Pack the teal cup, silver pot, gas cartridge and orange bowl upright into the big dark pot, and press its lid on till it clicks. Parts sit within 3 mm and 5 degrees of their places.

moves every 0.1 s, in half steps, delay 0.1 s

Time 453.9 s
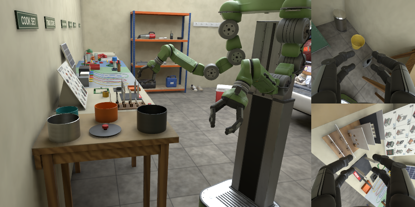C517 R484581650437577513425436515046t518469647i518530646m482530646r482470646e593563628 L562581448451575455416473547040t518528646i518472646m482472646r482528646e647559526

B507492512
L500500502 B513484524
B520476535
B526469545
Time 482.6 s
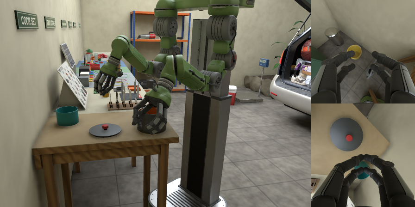C517 R433576541460590484442461428000t518496647i518508647m482507647r482495647e502557602 L494578438457574448423500563040t518528646i518472646m482472646r482528646e567557527

R414502557494500517500i500495497m500494497r500506497
R419502562494500515500i500495498
R424502568494500515500
R430500567494500515500r500505497
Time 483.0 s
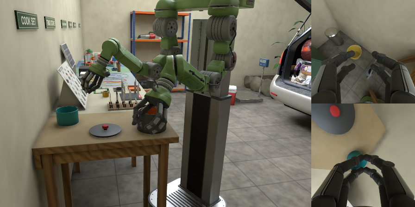C517 R414576552451584479447452430000t518496646i518508646m482507647r482495647e499560606 L494578438457574448423500563040t518528646i518472646m482472646r482528646e567557527

R444500562495500513500m500495497
R456500553495500511500
R470498540496500509500m500495498
R479498528m500495498r500505498
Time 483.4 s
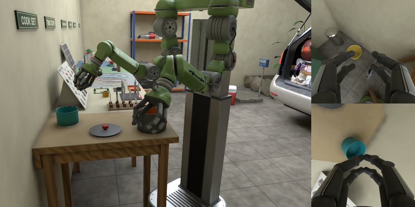C517 R400576565443579476452444432000t518496646i518508647m482507646r482495646e497563610 L494578438458574448423500563040t518528646i518472646m482472646r482528646e567557527

R490498516
R499500506m500495498
Rr500504498
R502500500500500502500
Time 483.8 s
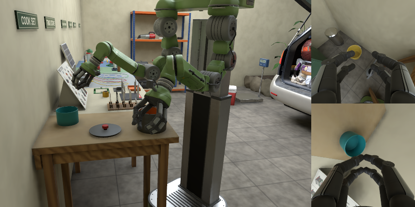C517 R397576569442577475453443433000t518496646i518508647m482507646r482495646e497563611 L494578438458574448423500563040t518528646i518472646m482472646r482528646e566557527

R502498500
Rm500496498
Rt500502498i500496498
hold
R502504500e500500500 L502504500e498504500
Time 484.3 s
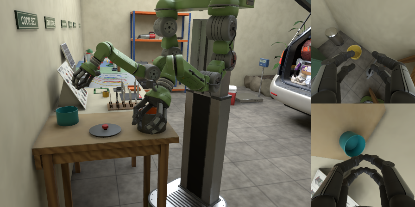C517 R397576569441577475453442433000t518496646i518508646m482507646r482495646e497563611 L494578438458574448422500563040t518528646i518472646m482472646r482528646e566557527

R502518500e502512500 L502516500e499518498
R502532500e502526500 L502532500e500528500
R504538501e502534500 L501540502e500532502
R501534502e500532500 L501534502e500532500
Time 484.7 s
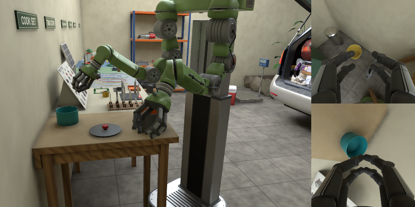C517 R397581569441577475453442433000t518495646i518508646m482508646r482495646e498566612 L494584438458574448422500563040t518528646i518472646m482472646r482528646e567561527

R501522502e497528497 L501520502e497530497
Re495516497 Le497516497
L502498500
L502498500
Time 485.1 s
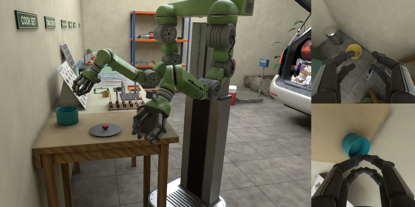C517 R397585569441577475454442433000t518495646i518508646m482508646r482495646e498572612 L494587438457574448422500563040t518528646i518472646m482472646r482528646e567567527

Rr500503498
hold
R498502500503500497500
R493504496504500491500
R485508494508500483500
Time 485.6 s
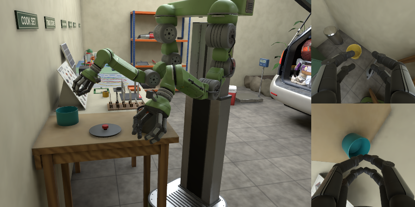C517 R397586569442578475453443432000t518495646i518508646m482507646r482494646e497572611 L494587438458574448422500563040t518528646i518472646m482472646r482528646e566566527

R479516493510500476500
R476520490513498470500
R474522489514498468500t500502499
R474522489514498468500
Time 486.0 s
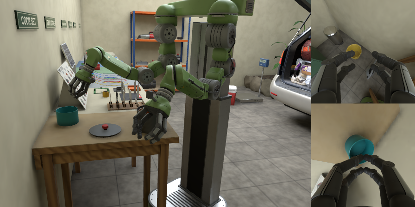C517 R393589567456588481445457428000t518495646i518508646m482507646r482494646e485565606 L494587438458574448422500563040t518528646i518472646m482472646r482528646e566566527

R476522490514498468500
R476522490513498470500
R476522490513500470500
R480520491513500472500
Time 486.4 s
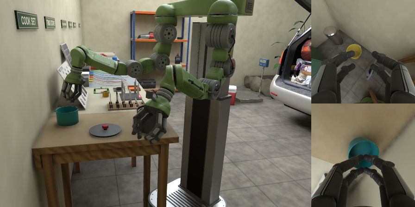C517 R387595565479597491438479424000t518495646i518508646m482507646r482494646e469555600 L494587438458574448422500563040t518528646i518472646m482472646r482528646e567566527

R483516492510498478500
R487512495508498483500
R490508498507500489500
R496502499504500493500
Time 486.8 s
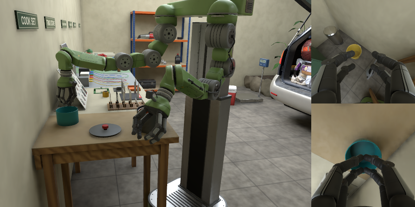C517 R383600563497600499437497423000t518495646i518508646m482507646r482494646e457544594 L494587438458574448422500563040t518528646i518472646m482472646r482528646e567566527

hold
Rm500497499
hold
hold
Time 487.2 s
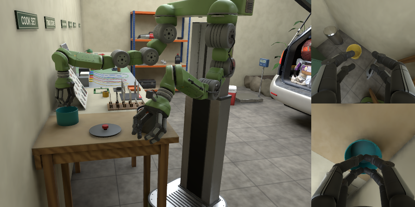C517 R383600563501600501437501423000t518495646i518508646m482507646r482494646e454541593 L494587438458574448422500563040t518528646i518472646m482472646r482528646e567566527

Rm500497498
hold
hold
R504498501
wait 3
R502524500
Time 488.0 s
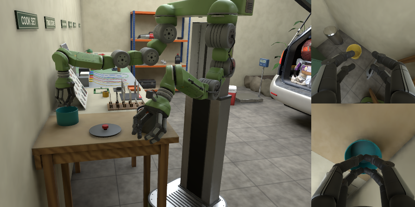C517 R383600563500600501437501423000t518495646i518508646m482508645r482495646e454541593 L494587438458574448422500563040t518528646i518472646m482472646r482528646e567566527

R500552500
R502566500
R501564502
R501558502
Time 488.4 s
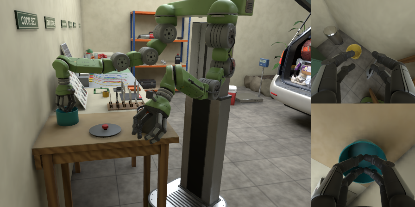C517 R383611563501600501437501423000t518495646i518508646m482508645r482495646e454545593 L494587438458574448423500563040t518528646i518472646m482472646r482528646e567566527

R502548500
R504536501
R504526501
hold
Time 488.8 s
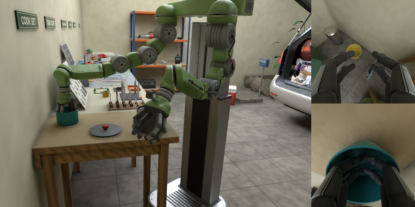C517 R383622563501600501437501423000t518495646i518508646m482508645r482495646e453548592 L494587438458574448423500563040t518528646i518472646m482472646r482528646e567566527

R502500500
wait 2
Rt500494501i500507501m500509501r500492501
Ri500507500r500492500
hold
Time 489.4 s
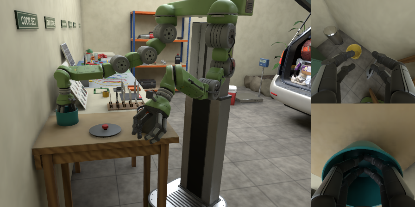C517 R382623563500600501437501423000t518494646i518509646m482508646r482494646e453548592 L494587438458574448422500563040t518528646i518472646m482472646r482528646e567566527

Ri500507500m500508501r500494500
Rt500495501m500509501r500491502
Rt500493501r500489503
Rt500491502m500509502
Rt500489502i500509502r500489503
Rt500487503i500510503r500491502
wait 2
R504482501
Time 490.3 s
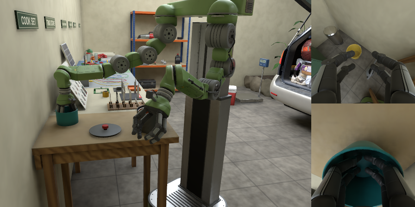C517 R382623563500600501437501423005t518490647i518511646m482511646r482486648e453548592 L494587438458574448422500563040t518528646i518472646m482472646r482528646e567566527

R508462502
R523440499
R544428496
R567428494
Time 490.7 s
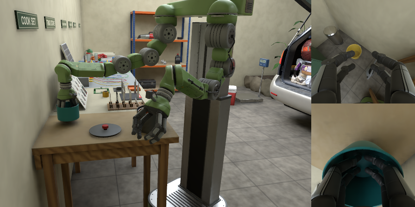C517 R385613563500600501437500423006t518489647i518511647m482511646r482486648e456549593 L494587438458574448422500563040t518528646i518472646m482472646r482528646e567566527

R586436492
R597450491
R601460490
R604468488
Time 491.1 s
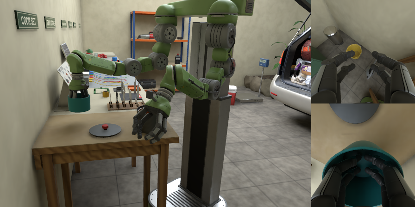C517 R404601561499600500437500423006t518489647i518511647m482511646r482486648e469553595 L494587438458574448422500563040t518528646i518472646m482472646r482528646e567566527

R606474489
R608478489
R608482489
R610486488
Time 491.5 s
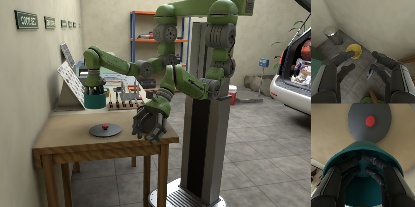C517 R426595558499600500437500423006t518489647i518511647m482511646r482486648e486556599 L494587438458574448422500563040t518528646i518472646m482472646r482528646e566566527

R610488488
R608488489
R608490489
R608494489
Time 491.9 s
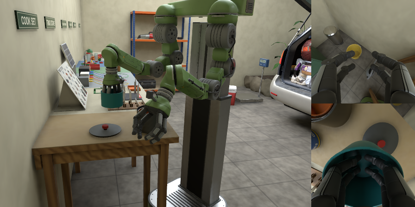C517 R449593555499600500437500423006t518489647i518511647m482511646r482486648e501556605 L494587438458574448422500563040t518528646i518472646m482472646r482528646e566566527

R610496490
R610496490
R610496490
R608500489
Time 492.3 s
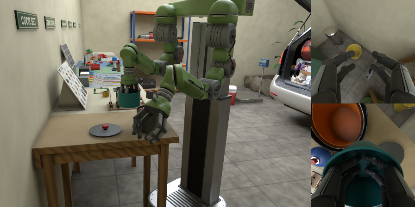C517 R473591553499600501437500423006t518489647i518511647m482511646r482486648e511557612 L494587438458574448422500563040t518528646i518472646m482472646r482528646e566566527

R603500490
R590502493499500498500
R576502494
R557500495
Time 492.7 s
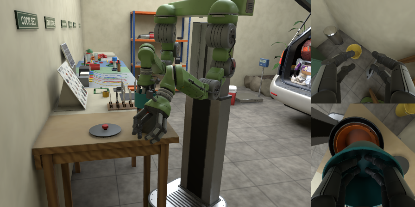C517 R493591551499600500437499423006t518489647i518511647m482511646r482486648e516557618 L494587438458574448422500563040t518528646i518472646m482472646r482528646e566566527

R539500499
R520500501
hold
hold
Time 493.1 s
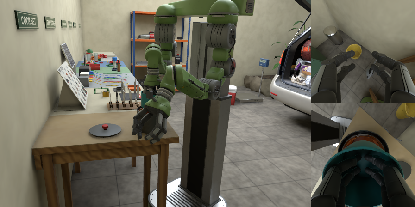C517 R500591550500600500437500423006t518489647i518511647m482511646r482486648e517557620 L494587438458574448422500563040t518528646i518472646m482472646r482528646e566566527

hold
hold
R502512500
R502530499502500500500
R500550498
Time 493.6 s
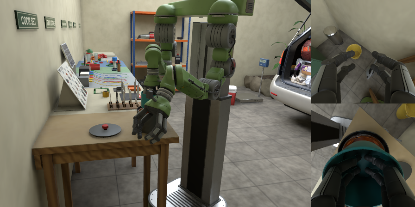C517 R500593550500600500437500423006t518489647i518511647m482511646r482486648e517558620 L494587438458574448422500563040t518528646i518472646m482472646r482528646e566566527

R500566500e502540507
R500572502
R501570502
R501560502
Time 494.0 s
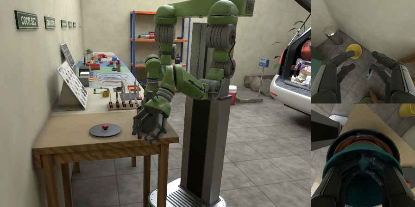C517 R500606549500600501437501423006t518489647i518511647m482511646r482486648e517566620 L494588438458574448422500563040t518528646i518472646m482472646r482528646e566567527

R501548502
R502534500
R502524500
R501512502
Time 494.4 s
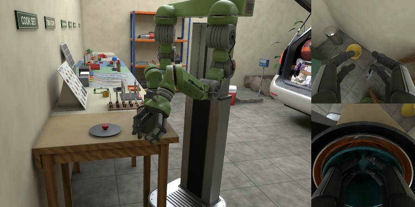C517 R500617549500600501437501423006t518489647i518511647m482511646r482486648e517573621 L494587438458574448422500563040t518528646i518472646m482472646r482528646e566567527

hold
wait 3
R500498502
hold
hold
